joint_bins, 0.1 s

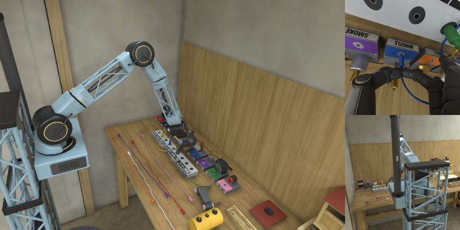R joints -9 54 -14 108 -46 -28 -53, 838 25 74, 59 18 -79, -30 95 0, 0, tips 0 -11 159, 30 95 176, 0 7 162, -30 94 176. Torso joints 664. Base. Camera 112 -981 973, 42 77 -47, 89 -46 5

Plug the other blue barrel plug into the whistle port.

128 128 128 128 128 128 128 0 128 130 127 128 128 128 128 126 126 128 128 128 128 128 128 128
